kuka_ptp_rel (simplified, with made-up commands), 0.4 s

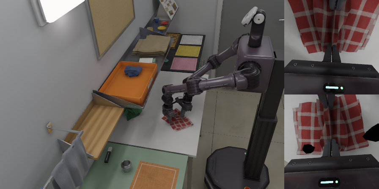R joints 43 17 -72 80 -55 -45 83, 474 36 27, 24 21 -95, 66 -75 0, 2. L joints 79 9 -122 54 -56 14 1, 553 105 26, -5 -4 -100, -65 76 0, 2. Torso joints 830. Base. Camera 258 1483 1324, 27 -76 -59, -96 -28 -8

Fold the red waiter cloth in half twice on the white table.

R: GRIP(18.0)
L: PTP_REL {A1 -0.05, A2 0.02, A3 0.06, A4 -0.04, A5 -0.03, A6 0.02, A7 0.10}
L: GRIP(17.3)
